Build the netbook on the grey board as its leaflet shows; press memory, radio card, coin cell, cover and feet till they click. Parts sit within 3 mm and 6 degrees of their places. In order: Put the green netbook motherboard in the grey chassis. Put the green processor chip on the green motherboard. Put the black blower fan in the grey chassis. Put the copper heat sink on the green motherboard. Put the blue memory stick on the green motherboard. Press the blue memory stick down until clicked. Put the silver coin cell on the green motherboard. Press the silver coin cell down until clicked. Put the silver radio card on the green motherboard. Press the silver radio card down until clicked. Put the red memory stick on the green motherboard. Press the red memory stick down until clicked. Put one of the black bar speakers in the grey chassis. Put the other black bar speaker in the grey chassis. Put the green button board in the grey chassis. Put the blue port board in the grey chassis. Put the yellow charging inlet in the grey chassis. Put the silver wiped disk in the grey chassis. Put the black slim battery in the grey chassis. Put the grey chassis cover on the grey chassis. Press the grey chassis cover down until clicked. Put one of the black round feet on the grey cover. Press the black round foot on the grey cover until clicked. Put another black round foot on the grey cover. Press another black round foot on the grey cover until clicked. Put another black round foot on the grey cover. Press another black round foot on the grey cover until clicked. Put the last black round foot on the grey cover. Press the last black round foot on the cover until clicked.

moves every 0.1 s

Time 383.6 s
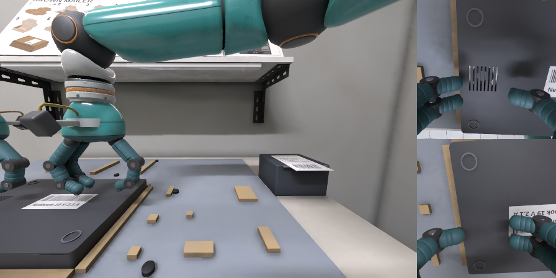C508 R455526306500600500400500499047t500468630i512532631m488531631e529458299 L406525307500600501600500500047t500532630i512467631m488467632e365454245 E500508

hold
Lm500501499
R500500499500499500500t500503500i500496500m500496500
R505500496500494500500t500510500i500488500m500488500
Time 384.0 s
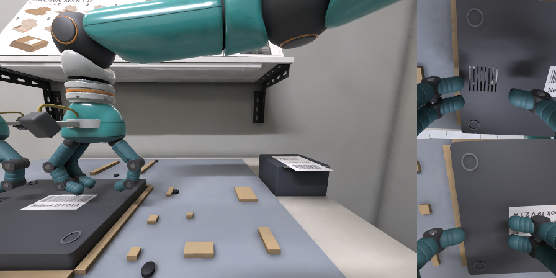C508 R455526305500600499400500497042t500469630i512529631m488529631e529458299 L406525307500600500600500500046t500532629i512469631m488469631e365453245 E500508

R511500491500488500500t500507499i500489500m500489500
R522501483500476500500i500495500m500495500
R531501475500465500500t500502500i500497500m500497500
R538501469500458500500e536495509
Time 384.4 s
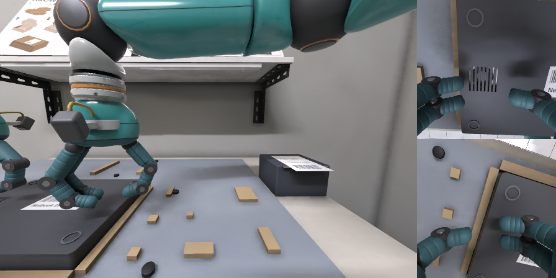C508 R465526297499600499409499458027t500476630i512520631m488520631e538458302 L406525307500600500600500500046t500532629i512469631m488469631e365453245 E500508

R541502466500455500500t500502500e536495507
R539506468500457500500e532500505
R533510473500462500500t500503498i500497499m500497499
R521515483500477499500t500503500i500499500m500499500
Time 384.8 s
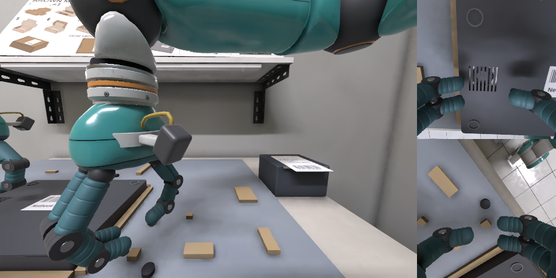C508 R481529284499600500448499415023t500478629i512518630m488518630e552458304 L406526307500600500600500500046t500532629i512469631m488469631e365454245 E500508

R508515493500491499500t500504499i500497499m500497499
R501510499t500501501i500501501m500501501
Ri500501500m500501500
hold
R500500500i500501500m500501500
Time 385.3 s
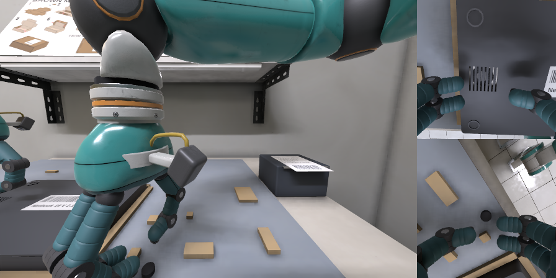C508 R482533284500600499451499413021t500480629i512519630m488519630e553460304 L406526307500600500600500500046t500532629i512469631m488469631e365454245 E500508

R500501500
R501507499
R501513498
R501514498
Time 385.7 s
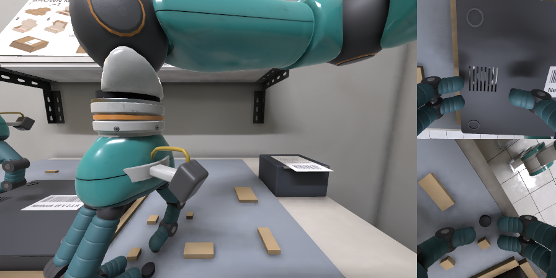C508 R482536283500600499451499413022t500480630i512519630m488519630e553462304 L406526307500600500600500500046t500532629i512469631m488469631e365454245 E500508

R501513499
hold
R500503501
Rt500505501i500496501m500496501
hold
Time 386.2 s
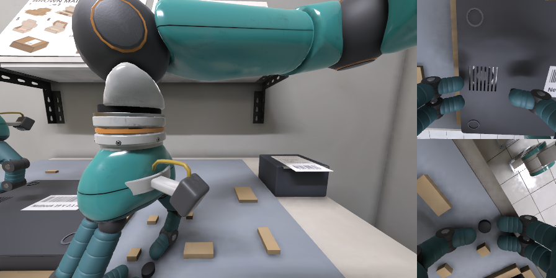C508 R482538283499600499451499413019t500482629i512518630m488518630e553464305 L406526307500600500600500500046t500532629i512469631m488469631e365454245 E500508

Rm500495500
Rt500503500i500495500m500495500
Rt500503500i500495500m500495500
Ri500495500m500495500
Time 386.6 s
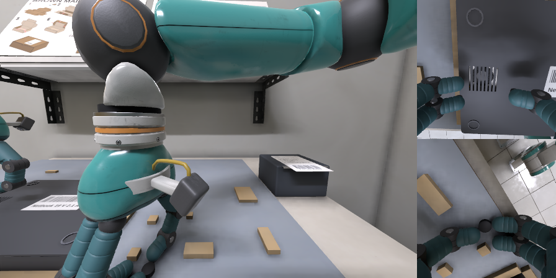C508 R482538283499600499451499413011t500485629i512514630m488513630e553464305 L406526307500600500600500500046t500532629i512469631m488469631e365454245 E500508

Rt500503500i500495500m500495500
Rt500503500i500495500m500495500
Rt500504500m500495500
Rt500499500i500501500m500495500
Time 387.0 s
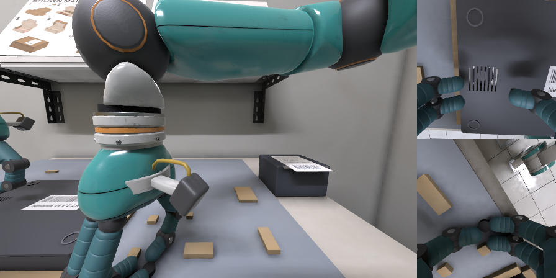C508 R482538283499600500451499413006t500486629i512511630m488507630e553464305 L406526307500600500600500500046t500532629i512469631m488469631e365454245 E500508

Rt500500499i500499500m500501500
Rt500501499i500498499m500501499
R500501500
R500498500t500502500i500498500
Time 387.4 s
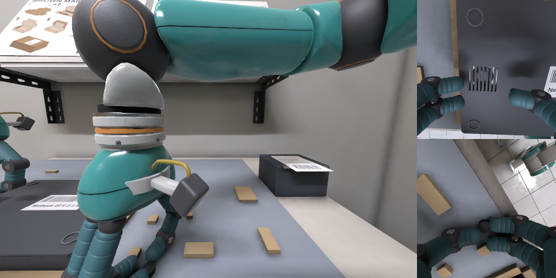C508 R482538283500600499451499413006t500486629i512511630m488507629e553464305 L406526307500600500600500500046t500532629i512469631m488469631e365454245 E500508

R501492500m500499500
R501483500
R500481500t500502499
R500484500i500497499
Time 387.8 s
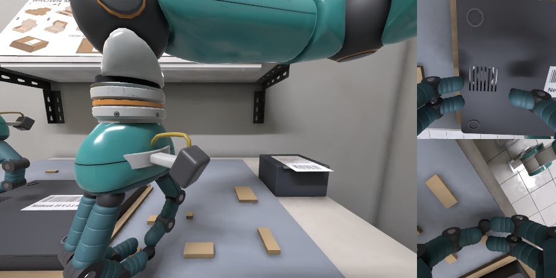C508 R482532283499600500451499413005t500487629i512511630m488506629e554460304 L406526307500600500600500500046t500532629i512469631m488469631e365454245 E500508

R500489500
hold
hold
hold
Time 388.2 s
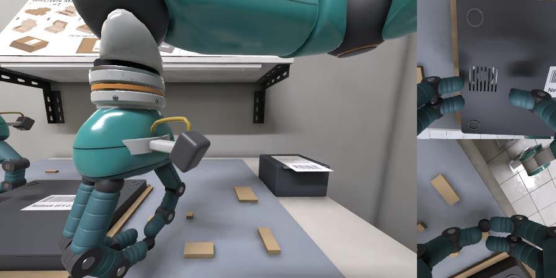C508 R482530283500600499451499413005t500487629i512511630m488506629e554459304 L406526307500600500600500500046t500532629i512469631m488469631e365454245 E500508

R493500501
R485500503
R471499505e474498497
R460498507e463498494
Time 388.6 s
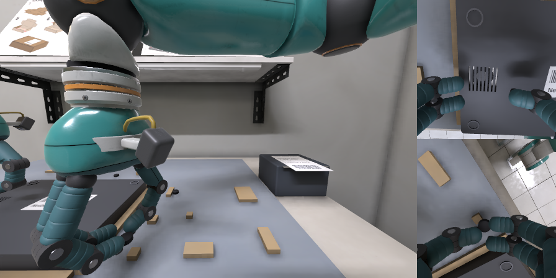C508 R473529285500600499451499413005t500487629i512511630m488506629e548459304 L406525307500600500600500500046t500532629i512469631m488469631e365453245 E500508

R454498508e458500491
R455498508499499500500
R468502506
R483505503
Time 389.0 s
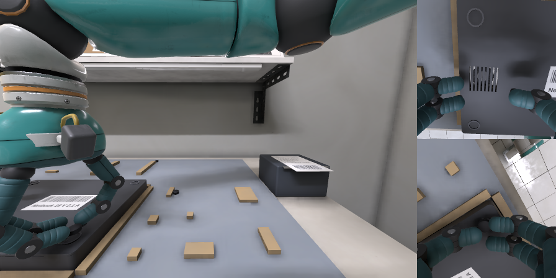C508 R458530288500600498451499413005t500487629i512511630m488506629e532460300 L406526307500600500600500500046t500532629i512469631m488469631e365454245 E500508

R494504502
R498501501
hold
hold
R500501499501500500500
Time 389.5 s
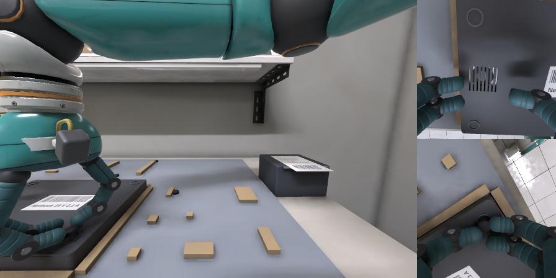C508 R456530288500600499452499413005t500487629i512511630m488506629e530461299 L406526307500600500600500500046t500532629i512469631m488469631e365454245 E500508

R501502499
R501502499
hold
hold
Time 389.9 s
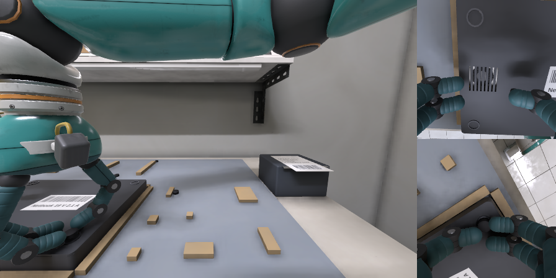C508 R457531288500600500452500413005t500487629i512511630m488506629e530461299 L406526307500600500600500500046t500532629i512469631m488469631e365454245 E500508

hold
R500501500
Ri500498499
R500501500t500501500i500499500
Rt500499500i500501500m500501500
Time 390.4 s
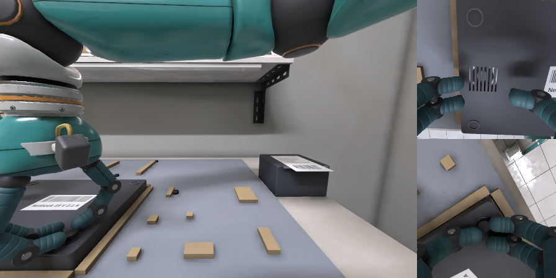C508 R457531288500600500452500413005t500486630i512511631m488506629e530461299 L406526307500600500600500500046t500532629i512469631m488469631e365454245 E500508

Rt500498500i500502500m500503500
Rt500496500i500504500m500504500
Rt500495500i500505500m500505500
Rt500497500m500508501
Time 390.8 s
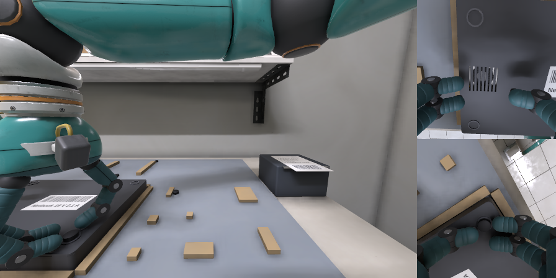C508 R457531288500600499452500413014t500482630i512515631m488511629e530461299 L406526307500600500600500500046t500532629i512469631m488469631e365454245 E500508

hold
Rm500505501
hold
R500499500
R499493498499500500500
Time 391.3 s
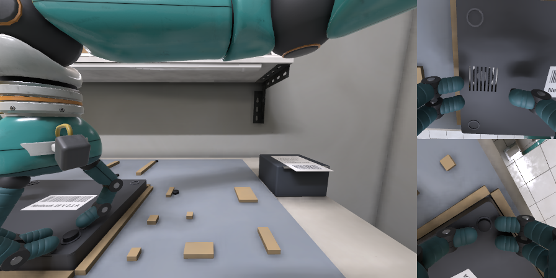C508 R457531288500600499452500413018t500481630i512517631m488516630e530461299 L406526307500600500600500500046t500532629i512469631m488469631e365454245 E500508

R499486496498500501500
R499486490496500503500
R500491486494500504500
R500496489495500502500
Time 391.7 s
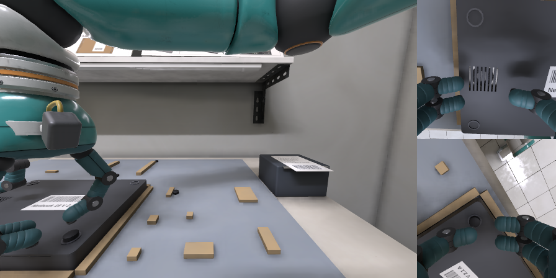C508 R456526284496600494452493413018t500481630i512517631m488517630e532460300 L406526307500600500600500500046t500532629i512469631m488469631e365454245 E500508

hold
hold
hold
R500506500
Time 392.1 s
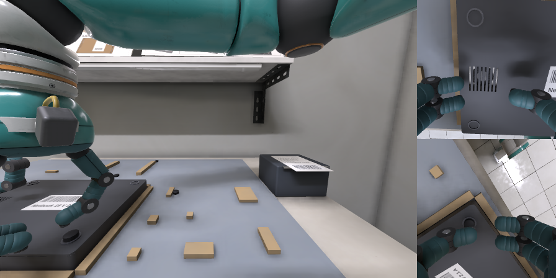C508 R456526282496600492452491413018t500481630i512517631m488517631e532461300 L406526307500600500600500500046t500532629i512469631m488469631e365454245 E500508

R500512500
R500515500
R500514500
R500514500
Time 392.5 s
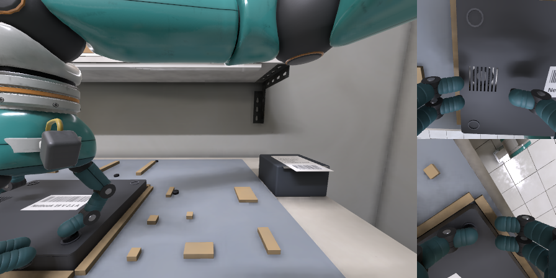C508 R456530283496600492452492413017t500483627i512517631m488517631e532463300 L406526307500600500600500500046t500532629i512469631m488469631e365454245 E500508

R500516499
R499514498t500498505
R498511496498500500500
R498503496t500495509e499499500
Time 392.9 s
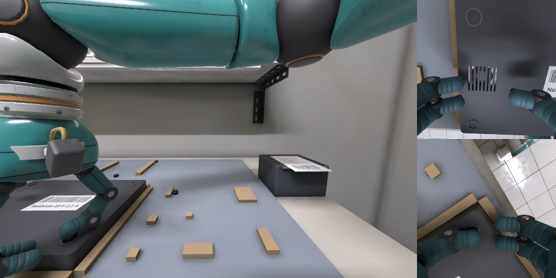C508 R456532284496600494451492413014t500485623i512517631m488517631e532464300 L406526307500600500600500500046t500532629i512469631m488469631e364454245 E500508

R498494496t500495510
R499487497t500495509
R500483499t500496506
R500487500t500499500
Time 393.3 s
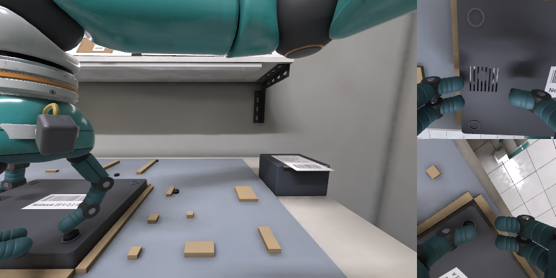C508 R456526282496600492451491413020t500479634i512517631m488517631e532460300 L406525307500600500600500500046t500532629i512469631m488469631e365453245 E500508

Rt500502497
R500499500t500503496
hold
hold
B500504502
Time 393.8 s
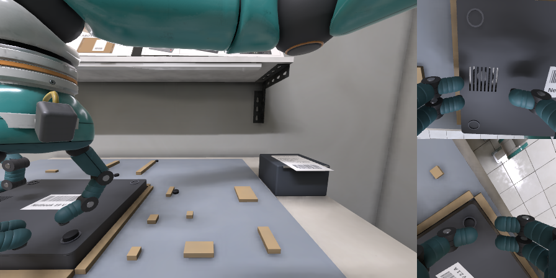C508 R456525282496600492451491413018t500482630i512517631m488517631e533460300 L406525307500600500600500500046t500532629i512469631m488469631e365453245 E500508

B500510505
B500517509
B501523513
B501528516
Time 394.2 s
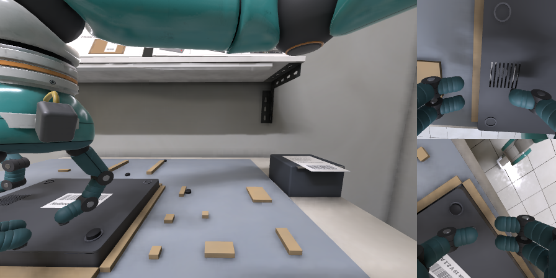C508 R456525282496600492451491413018t500482630i512517631m488517630e532460300 L406525307500600500600500500046t500532629i512469631m488469630e364453245 E500508

B501532518
B500534519
B500534519
B500533519
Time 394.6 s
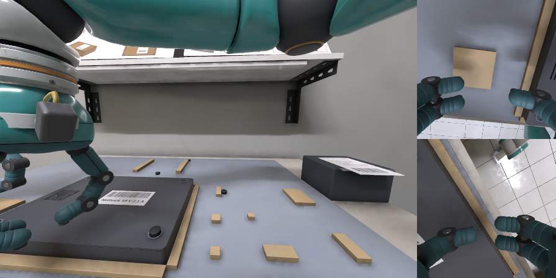C508 R456525282496600492451491413018t500482630i512517631m488517631e533460300 L406525307500600500600500500046t500532629i512469631m488469630e365453245 E500508

B501531517
B501527515
B501521512
B500514509
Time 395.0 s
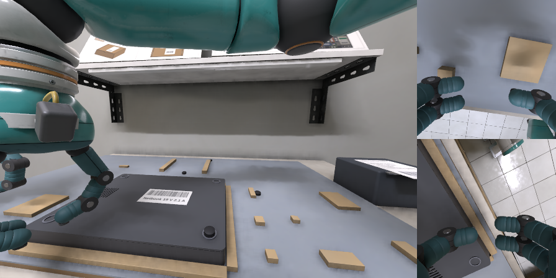C508 R456525282496600492451491413018t500482630i512517631m488517630e533460300 L406526307500600500600500500046t500532629i512469631m488469630e365453245 E500508

B500507505
B500504502
B502506503
B503513507
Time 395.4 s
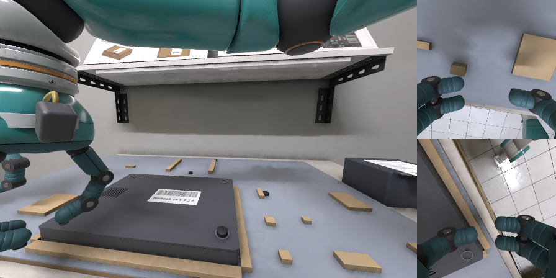C508 R456525282496600492451491413018t500482630i512517631m488517631e532460300 L405525307500600500600500500046t500532629i512469631m488469630e364453245 E500508

B505520511
B506526514
B506531516
B507533517
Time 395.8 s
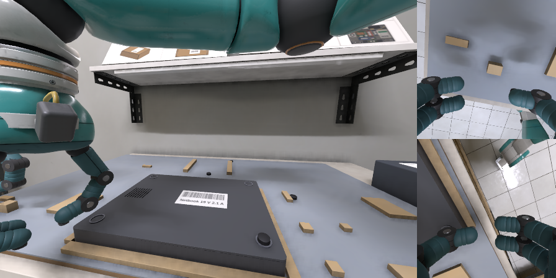C508 R456525282496600492451491413018t500482630i512517631m488517630e532460300 L406525307500600500600500500046t500532629i512469631m488469630e364453245 E500508

B508535519
B508535519
B507533518
B506529516
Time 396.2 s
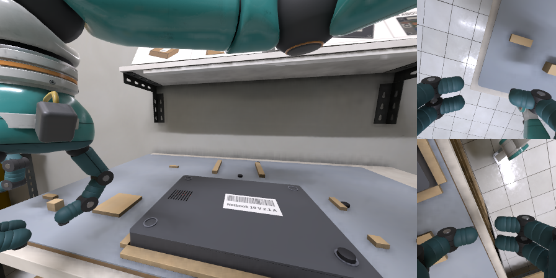C508 R456525282496600492451491413018t500482630i512517631m488517631e533460300 L406525307500600500600500500046t500532629i512469631m488469630e365453244 E500508

B505524513
B504519510
B503513507
B501506504
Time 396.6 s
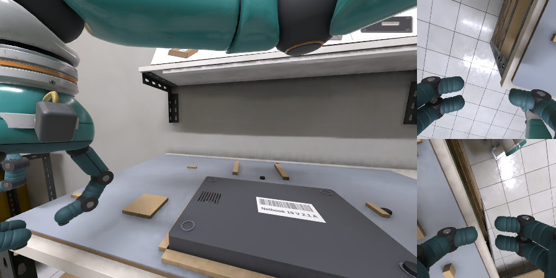C508 R456525282496600492451491413018t500482630i512517631m488517631e533460300 L406526307500600500600500500046t500532629i512469631m488469630e365453245 E500508

hold
hold
hold
hold
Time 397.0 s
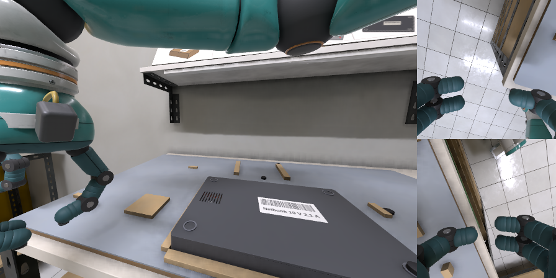C508 R456525282496600492451491413018t500482630i512517631m488517630e532460300 L405525307500600500600500500046t500532629i512469631m488469630e364453245 E500508

hold
hold
hold
R505500504t500498500i500502500m500503500
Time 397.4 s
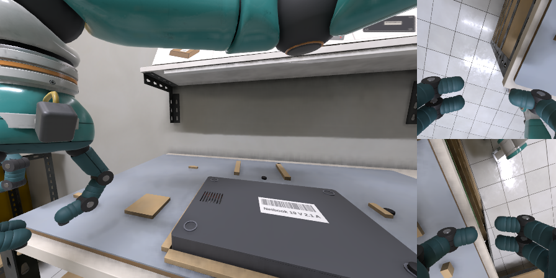C508 R456525283496600492451491413018t500482630i512517631m488517631e533460300 L406525307500600500600500500046t500532629i512469631m488469630e365453245 E500508

R513500510500501500500
R525501518501503499500i500502500m500502500
R535501526501503499500
R543501533501504499500
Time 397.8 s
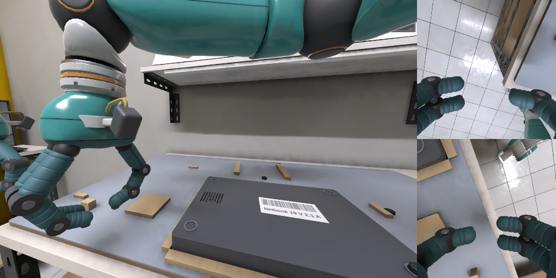C508 R468525292497600493448492415022t500480630i512519631m488519631e542460303 L406525307500600500600500500046t500532629i512469631m488469630e365453245 E500508

R547501536501504499500e546496506
R549501537501505499500
R549500537501505499500
R549501537501504499500
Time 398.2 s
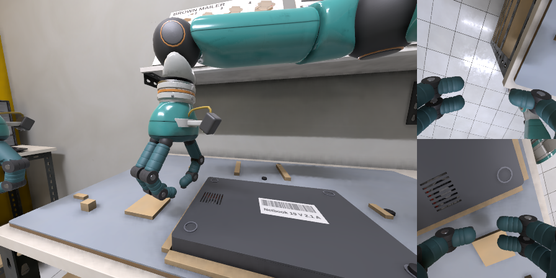C508 R489526307497600494442494419022t500480630i512519631m488519631e563460304 L406526307500600500600500500046t500532629i512469631m488469630e365454245 E500508

R549501537502504499500
R549501537502505498500
R548500536501505498500e535496492
R549500537501505499500e533495491
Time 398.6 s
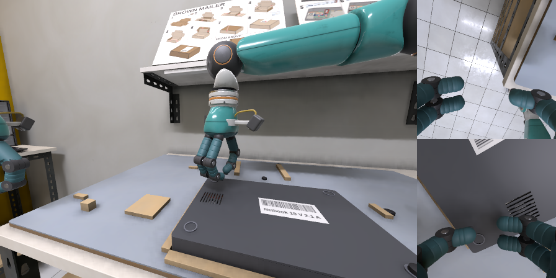C508 R510526323498600497437496423022t500480630i512519631m488519631e580459302 L406526307500600500600500500046t500532629i512469631m488469630e365454245 E500508

R549501536502504499500
R549501536502504499500
R547501536501505499500
R543505533501505499500
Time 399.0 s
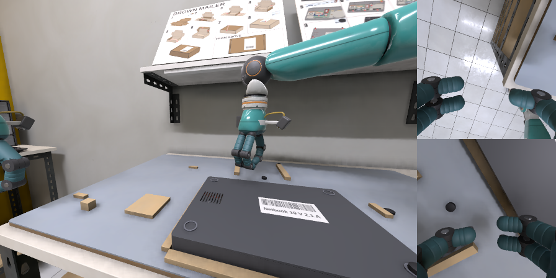C508 R531527339499600498431498427022t500480630i512519631m488519631e592459298 L406525307500600500600500500046t500532629i512469631m488469630e365453245 E500508

R536510527501503499500
R521514516501502499500
R508515507e500503500
R501509502
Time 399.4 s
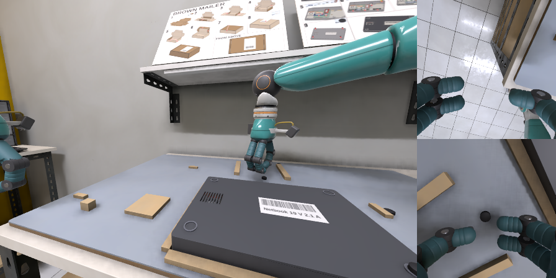C508 R539532345500600499430499429022t500480630i512519631m488519631e595462297 L406525307500600500600500500046t500532629i512469631m488469630e365454245 E500508

R500503500
hold
hold
R500506500
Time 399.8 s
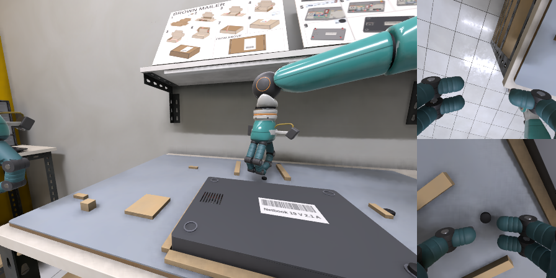C508 R539533345500600500430500429022t500480630i512519631m488519631e595462297 L406526307500600500600500500046t500532629i512469631m488469630e365454245 E500508

R500513500501500501500
R500516499
R500513500500500500500
R500507500
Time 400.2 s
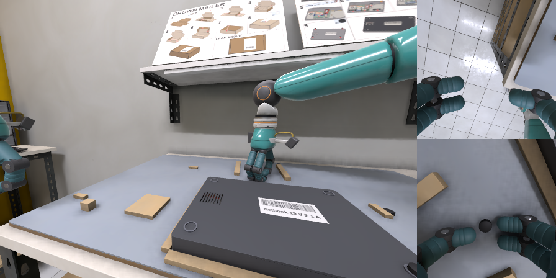C508 R538538345500600500430500429022t500480629i512519630m488519630e595465297 L406526307500600500600500500046t500532629i512469631m488469630e365454245 E500508

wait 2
R500503500t500505500i500496500m500496500
Rt500506500m500495500
Ri500495500
Ri500496500m500495500
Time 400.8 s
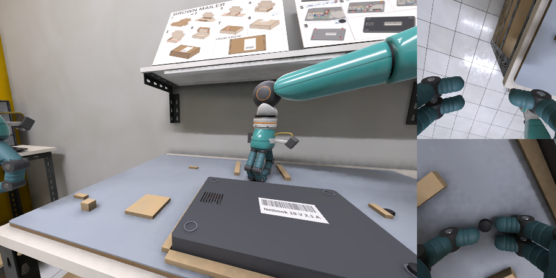C508 R538538345499600500430500429014t500485629i512516630m488515630e595465297 L406526307500600500600500500046t500532629i512469631m488469630e365454245 E500508

Rt500502500i500496500m500495500
Rt500502500i500496500
Rt500503500i500496500m500495500
Rt500503501i500496501
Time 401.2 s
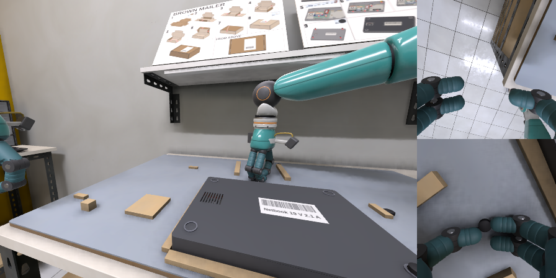C508 R538538345499600500430500429008t500486629i512512630m488511630e595465297 L406526307500600500600500500046t500532629i512469631m488469630e365454245 E500508

Rt500499501i500501501m500496501
Rt500498500m500496500
Rt500500499i500499500m500500499
Rt500503499i500498499m500500499
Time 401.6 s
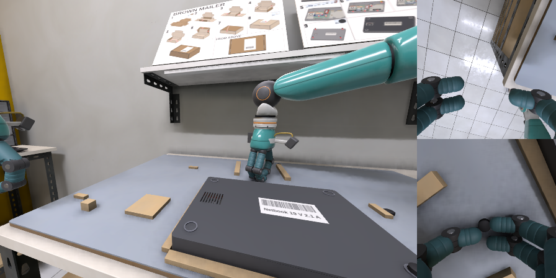C508 R538538345499600500430500429006t500486629i512511630m488507630e595465297 L406526307500600500600500500046t500532629i512469631m488469630e365454245 E500508

Ri500498500m500501500
R501500500
R501496499
R501488499
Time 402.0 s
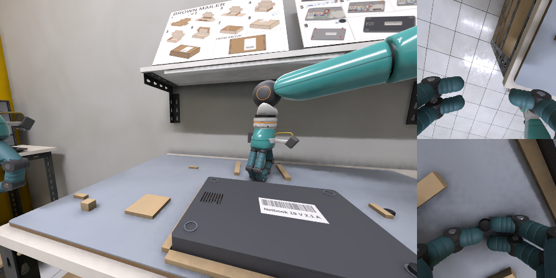C508 R539538345500600500430500429005t500487629i512512631m488508630e595464297 L406526307500600500600500500046t500532629i512469631m488469630e365454245 E500508

R500481500t500501499
R499481500
R499486500
R500493500
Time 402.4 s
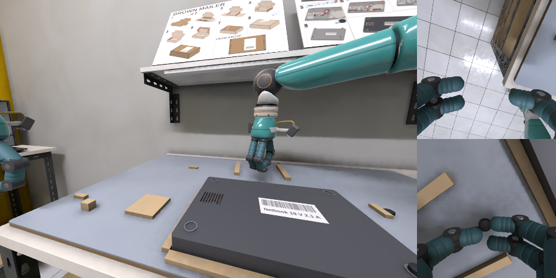C508 R538530345500600500430500429005t500487629i512511631m488508630e595461296 L406526307500600500600500500046t500532629i512469631m488469630e365454245 E500508

hold
hold
hold
R496498495500505500500
